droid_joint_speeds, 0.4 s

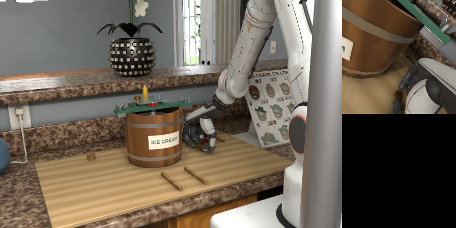R joints 16 25 113 59 25 -98, 655 -72 10, 1 0 -100, 95 30 1, 15, tips 24 41 155, 25 93 157, 9 62 105, -14 57 94, -30 55 84. Torso joints 572. Base. Camera -346 516 430, 88 -42 -24, -44 -90 -3

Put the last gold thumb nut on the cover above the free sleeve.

[0.00, 0.00, 0.00, 0.00, 0.00, 0.00, 0.94, 0.000, 0.000, 0.000, 0.000, -0.012, 0.000, 0.000, 0.000, 0.000, 0.000, 0.000, 0.000, 0.000, 0.000, 0.000, 0.000, 0.000, 0.000, 0.000]
